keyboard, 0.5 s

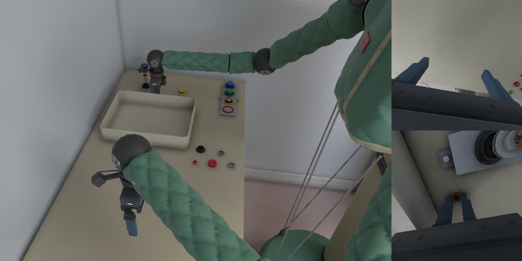R -151 985 1394, -1 100 0, 12 1 99, 19. L -114 727 515, 0 100 0, 12 0 99, 110. Base. Camera 1803, 3 65 76, 100 -4 0

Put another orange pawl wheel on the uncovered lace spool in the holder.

R> d6 r22 x11
